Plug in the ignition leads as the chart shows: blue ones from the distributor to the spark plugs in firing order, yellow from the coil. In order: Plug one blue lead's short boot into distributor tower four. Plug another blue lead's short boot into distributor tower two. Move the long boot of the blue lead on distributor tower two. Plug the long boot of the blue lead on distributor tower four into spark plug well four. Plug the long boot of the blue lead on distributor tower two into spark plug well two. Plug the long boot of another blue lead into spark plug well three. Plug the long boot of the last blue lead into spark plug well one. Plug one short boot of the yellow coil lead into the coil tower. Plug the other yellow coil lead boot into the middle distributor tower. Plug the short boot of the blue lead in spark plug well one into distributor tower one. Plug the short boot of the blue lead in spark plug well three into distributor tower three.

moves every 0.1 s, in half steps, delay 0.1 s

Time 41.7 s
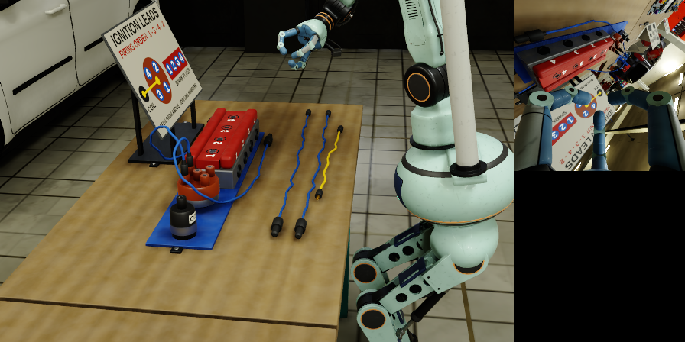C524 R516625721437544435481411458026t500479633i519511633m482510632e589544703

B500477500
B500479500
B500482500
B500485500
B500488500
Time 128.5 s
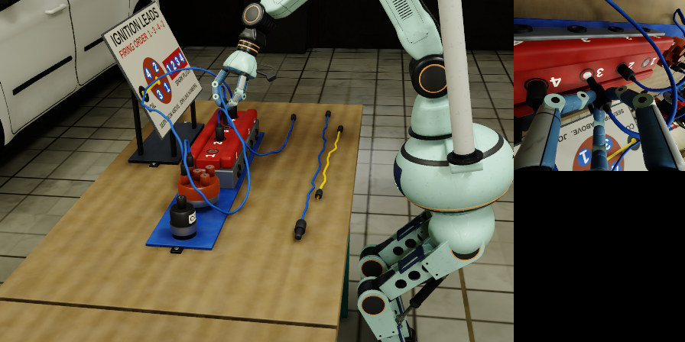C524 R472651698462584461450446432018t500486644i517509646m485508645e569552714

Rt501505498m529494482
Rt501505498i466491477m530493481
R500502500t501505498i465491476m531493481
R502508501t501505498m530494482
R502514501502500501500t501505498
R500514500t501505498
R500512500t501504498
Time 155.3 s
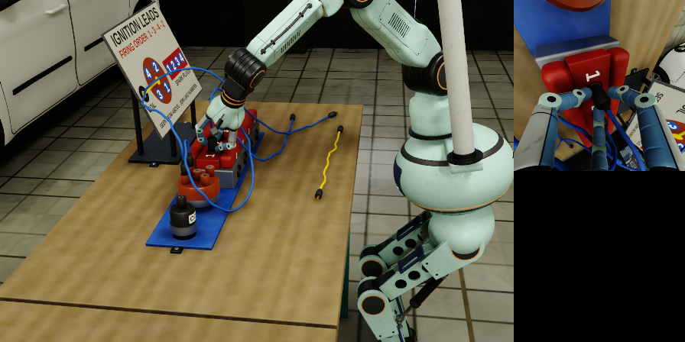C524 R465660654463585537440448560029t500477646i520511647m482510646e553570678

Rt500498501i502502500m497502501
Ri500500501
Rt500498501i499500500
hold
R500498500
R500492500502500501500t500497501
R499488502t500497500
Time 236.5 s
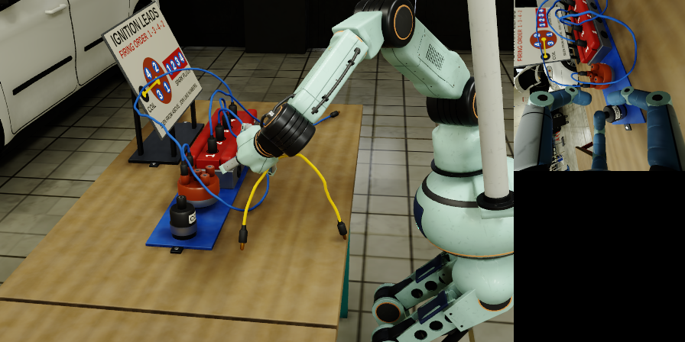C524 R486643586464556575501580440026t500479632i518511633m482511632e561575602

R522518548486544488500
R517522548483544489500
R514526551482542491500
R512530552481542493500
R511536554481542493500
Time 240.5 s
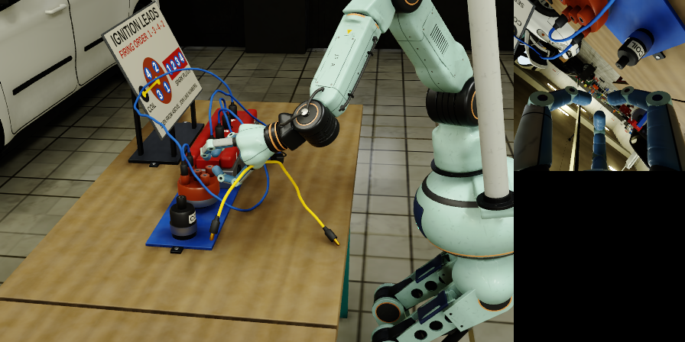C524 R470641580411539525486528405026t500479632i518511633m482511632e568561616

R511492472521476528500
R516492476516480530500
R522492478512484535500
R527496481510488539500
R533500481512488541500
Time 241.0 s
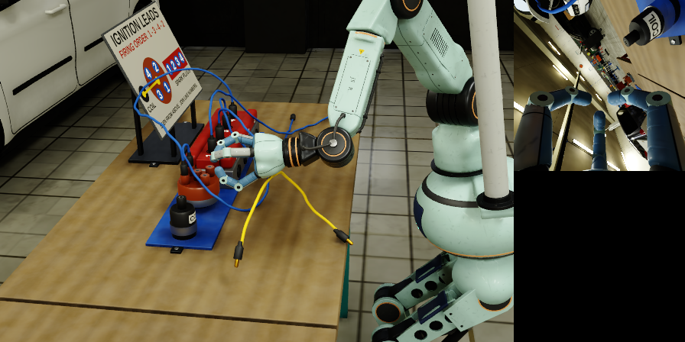C524 R473637572401510510496543410026t500479632i518511633m482511632e567564612

R537504483511490543500
R542508487507492546500
R545512490507492546500
R530508495505494530500
hold
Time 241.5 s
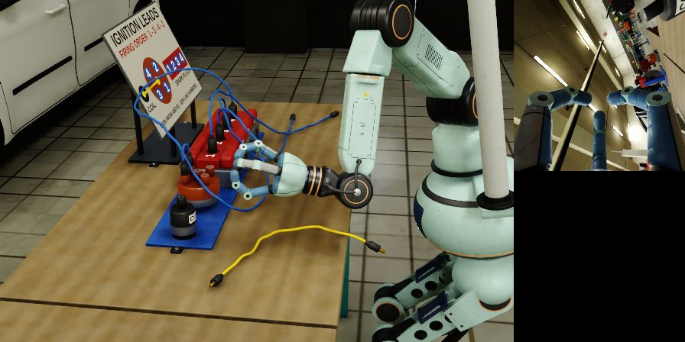C524 R484637567404471499486547413026t500479632i518511633m482511632e560577601

R501500503499502504500
hold
hold
hold
hold
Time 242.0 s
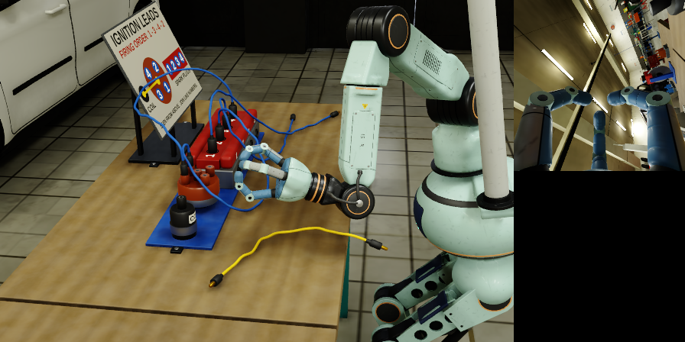C524 R485638567406466499484547413026t500479632i518511633m482511632e559579600

hold
R504504495514504486500
R508506490526510472500
R511506489529514466500
R511506489527514464500
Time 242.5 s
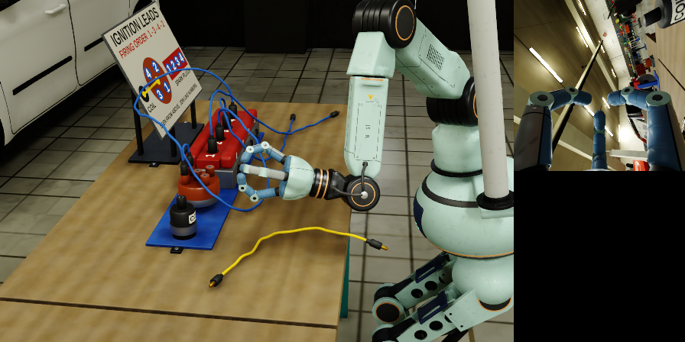C524 R486639566402478500487559421026t500479632i518511633m482511632e562575601

R508506490524514462500
R506504491522516461500
R506504491518516460500
R506504490514516458500
R506504491511518457500
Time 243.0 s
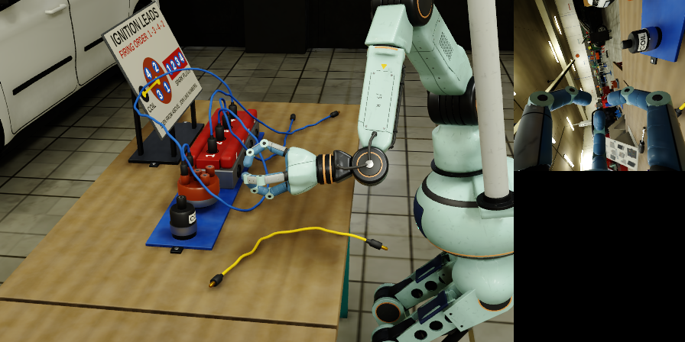C524 R488641563402513513501577436026t500479632i518511633m482511632e571565604

R506504490509518456500
R504504489506518457500
R502504490502520458500
R504506491497522458500
R504506491495524459500
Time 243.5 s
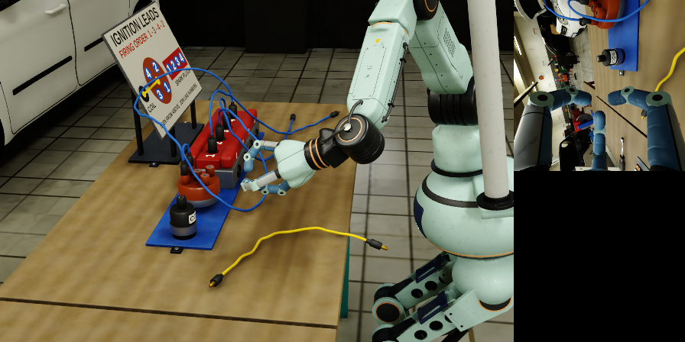C524 R490643561418548531521576438026t500479632i518511633m482511632e574563605

R501506492492524460500
R501506492490526461500
R501506492486528464500
R501506492485528468500
R501506492482530469500
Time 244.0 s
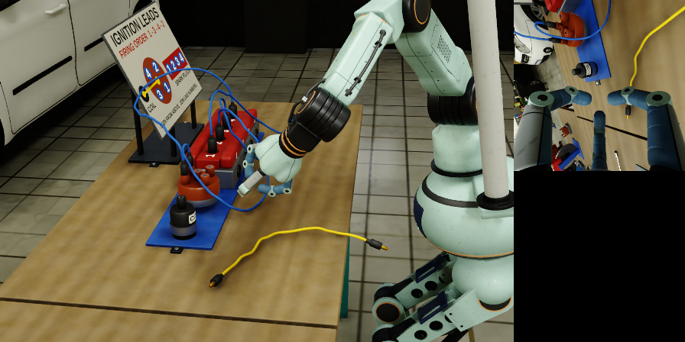C524 R492646559453578542528558423026t500479632i518511633m482511632e568570601

R501506492481532473500
R499508493479534477500
R500508494478536480500
R500508494478538485500
R500508496479540487500
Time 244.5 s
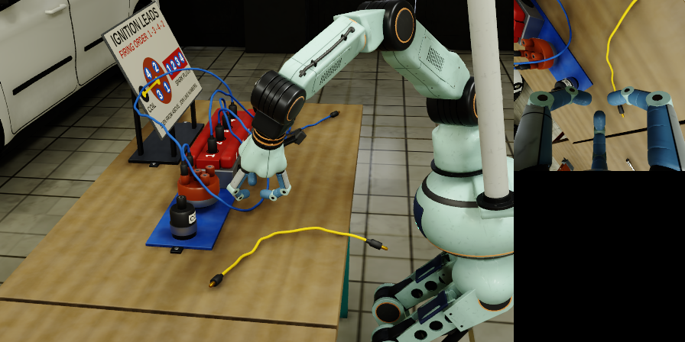C524 R493648557481591536512538409026t500479632i518511633m482511632e561576600

R499508493480542490500
R498508495481542493500
R500510494483542495500
R500508494484544498500
R499508493487544499500
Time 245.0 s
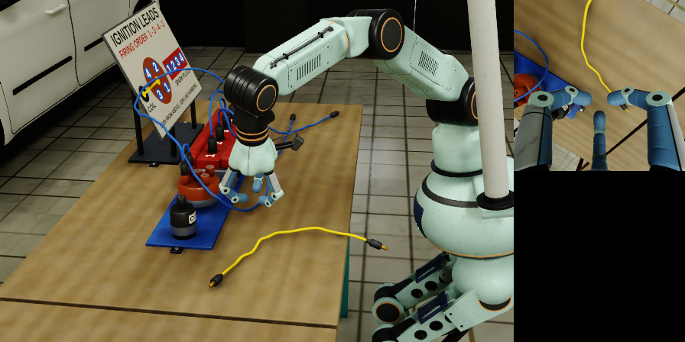C524 R493651555499597523476522405026t500479632i518511633m482511632e556581601

R498508495489544500500
R498508495491546501500
R499506493495546502500
R499508493497546503500
R496508494497546501500
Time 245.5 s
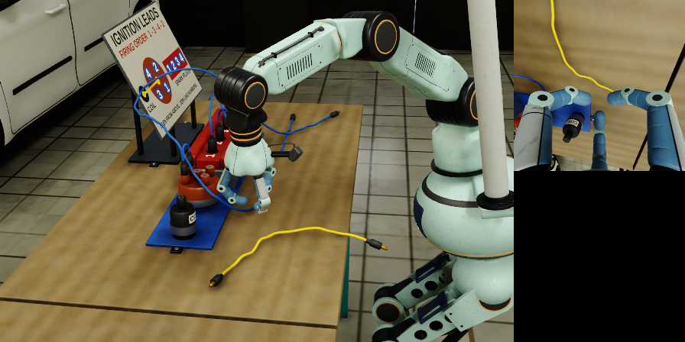C524 R493653553506599514438514423026t500479632i518511633m482511632e554582602

R496508494498546499500
R496508494500546500500
R496508494501546498500
R494506493501546498500
R493508495501544496500
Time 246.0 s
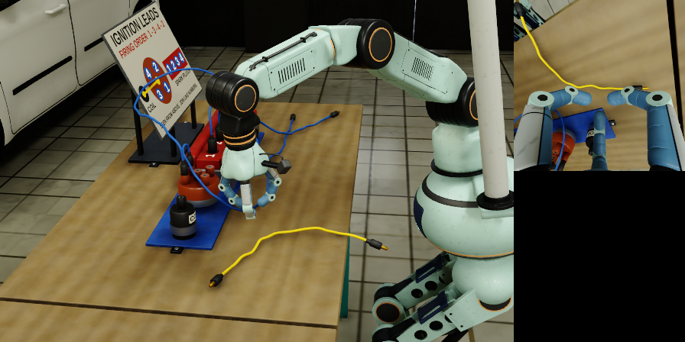C524 R492655551511599509411514457026t500479632i518511633m482511632e551586602

R493508495502544494500
R493508495502546494500
R493506495502546494500
R493506497503546493500
R491504496501544492500
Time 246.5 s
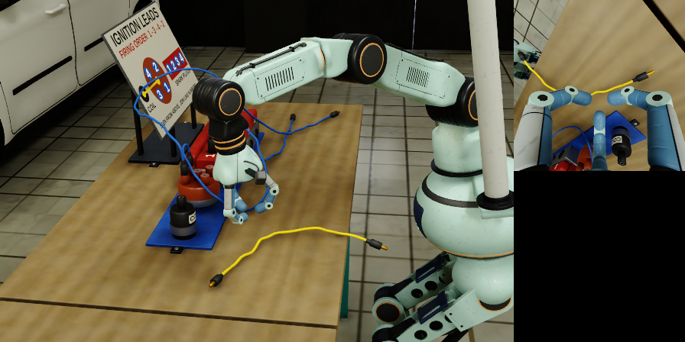C524 R490657549519598505402519499026t500479632i518511633m482511632e547593600

R491506496499544491500
R491506496499546491500
R491504496499544491500
R490506498497544490500
R490506498496546490500
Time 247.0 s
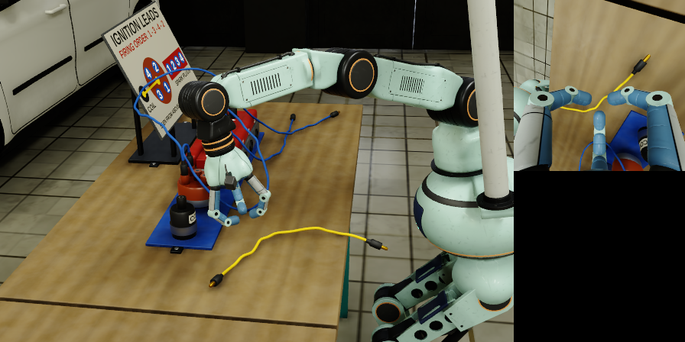C524 R488658548527596494412527540026t500479632i518511633m482511632e543601601

R492504499496546490500
R490504498493546491500
R491506496492544493500
R490506498492544493500
R492504499492544493500
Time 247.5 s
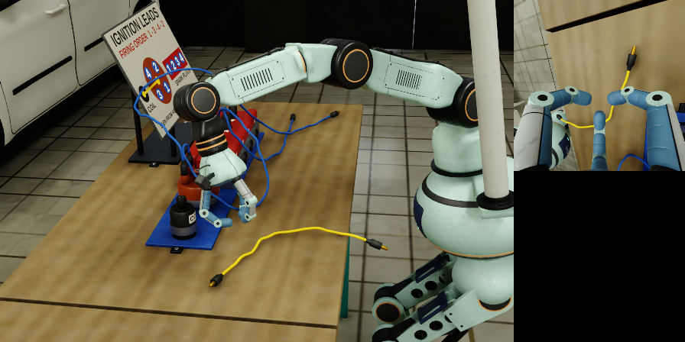C524 R486660547529593477440537571026t500479632i518511633m482511632e541597607

R492506499491546494500
R492508499491546496500
R492506499489546496500
R492506499488544497500
R490508498489546500500
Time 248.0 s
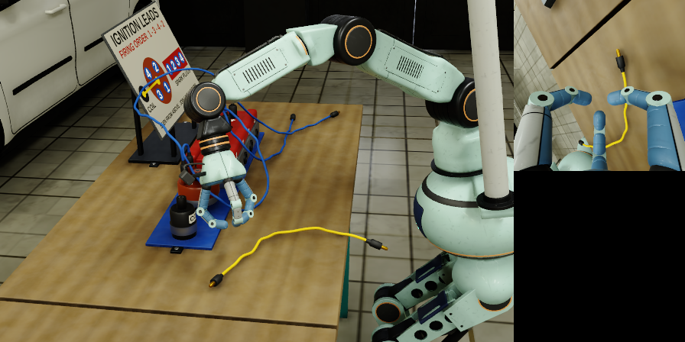C524 R483662546520588458477546586026t500479632i518511633m482511632e543587614

R493510497491542501500
R496506499496526500500
hold
hold
hold
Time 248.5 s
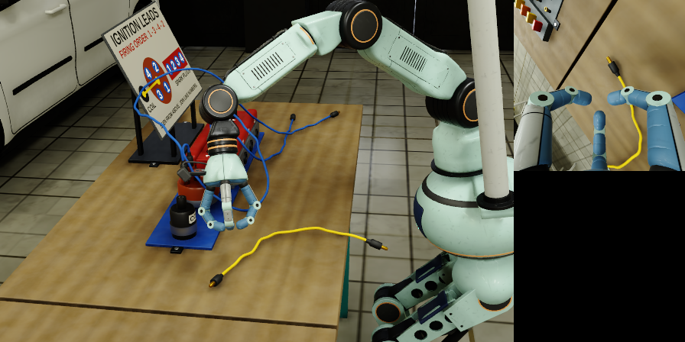C524 R481663545508586450498551586026t500479632i518511633m482511632e547579618

R497504497497518503500
R493510495491538505500
R493512495491544505500
R493514495493546506500
R493520495497546507500
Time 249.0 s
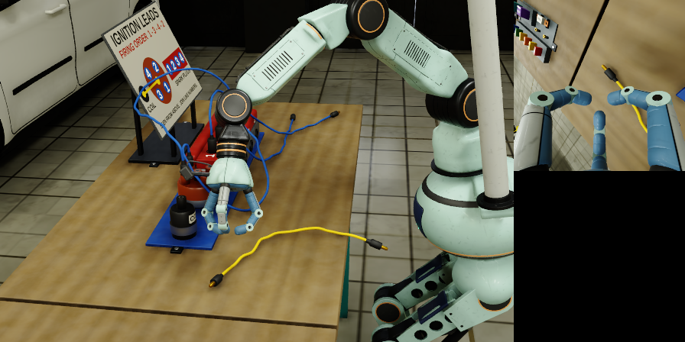C524 R479665544491583445519555581026t500479632i518511633m482511632e550574620

R495524496499542508500
R495532496500528506500
R494538498499512502500
R498528499
R500510500
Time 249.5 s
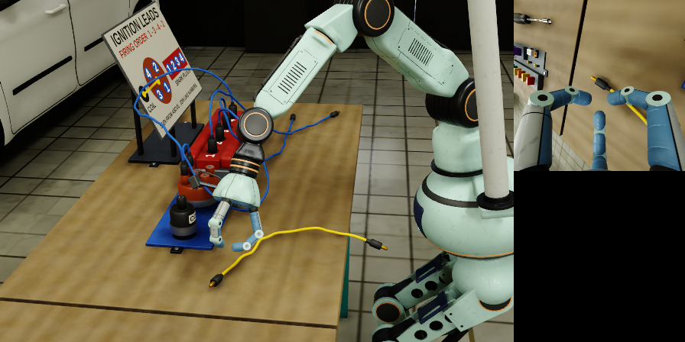C524 R477673543474582449537558573026t500479632i518511633m482511632e553573618

hold
R500500500
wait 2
R494510489500496500500
R488522480500492500500
R486534475502490501500
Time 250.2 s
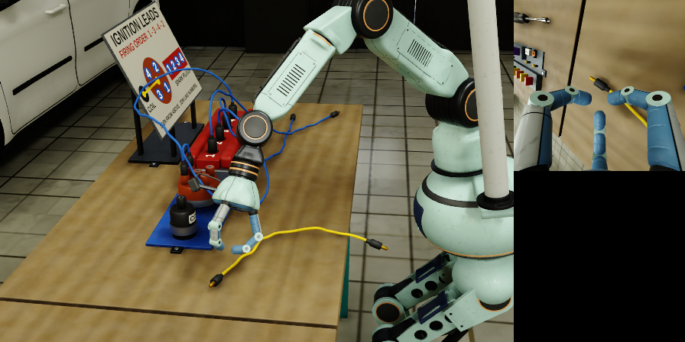C524 R477674543474582448536558573026t500479632i518511633m482511632e552574617

R485540477502488501500
R491540484500490500500
R495536491498494499500
R497528497
R498520499
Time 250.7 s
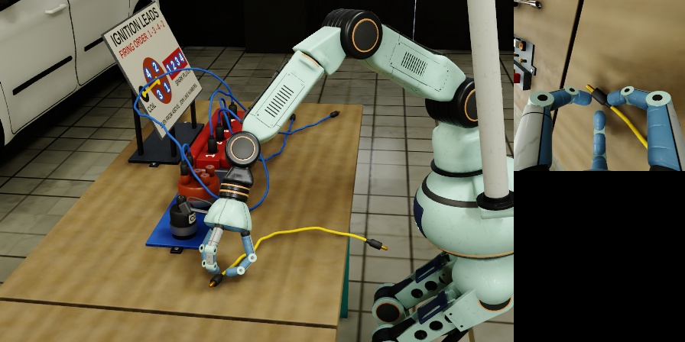C524 R474684537479582447530557577026t500479632i518511633m482511632e546584613

hold
hold
R500504500
hold
Ri500501501
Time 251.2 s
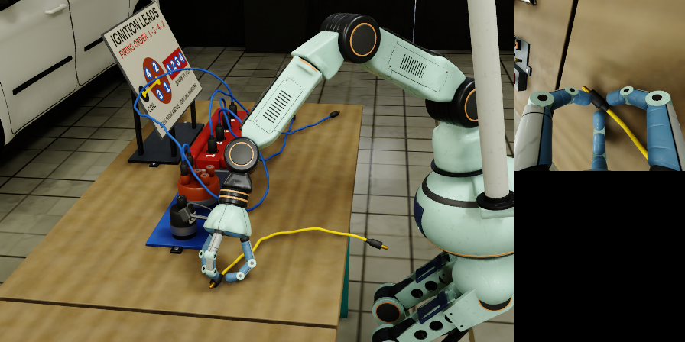C524 R474687537479582447529557577025t500479632i518510632m482510632e545585612

hold
Rm500501501
Ri501502501
Rt500505500i496499500m504498500
Ri496498500
Rt500499500i495498500m505498500
Ri496498500m504498500
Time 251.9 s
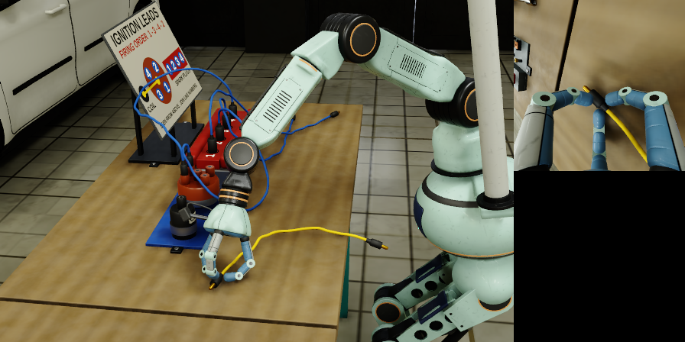C524 R474686537479582446529557576019t500482632i515509633m484509632e545585612

Ri496498500m504498500
Ri496498500m504498500
Ri496498500m504498500
Rt500503499i497499498m503499498
Rt500505498i495498496m505498496
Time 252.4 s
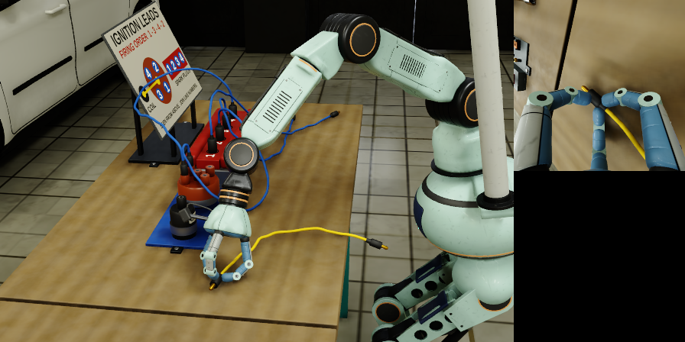C524 R474687538479582447529557577015t500479632i512506633m488506633e545585612

Rt500506498i493497495m506497495
R500502500i494498496m506497496
Rt500503500
hold
Rm506498497
hold
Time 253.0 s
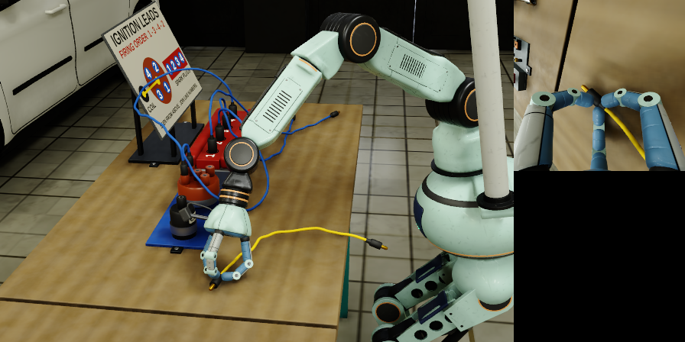C524 R474687538479582446529557576012t500483631i511505632m489506632e545585613

R501500498
R500484500
R500466500502498501500
R498448506507490499500i494498497m506499496
R496438509512480496500t500501499i493498496m507499495
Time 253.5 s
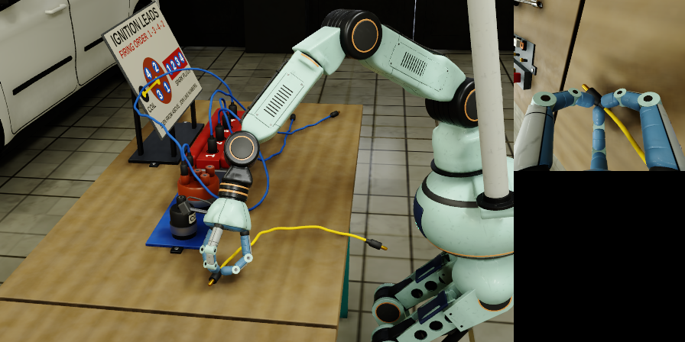C524 R474682538480583447528556578011t500484631i511505632m489505632e546583613

R495450513517472494500t500502499i492498495m508498495
R494464515522466494500i491498495
R493474517526462495500t500502499i491497494m509498494
R493478517527462496500t500505498i490495494m510495494
R493480517529464498500i490495493m510495493
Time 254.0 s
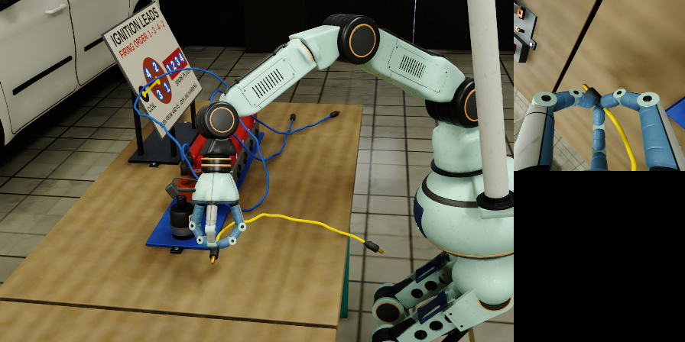C524 R473670542498592461505539592009t500485630i510505632m489505632e545586612

R493480519528462500500t500505498i489495493m511495492
R491478522529464503500t500505498i488494491m513494491
R490474526530466506500t500505498i487494491
R488470530532466506500i486495491m515496490
R485468533533466509500t500504499i485495490m515495489
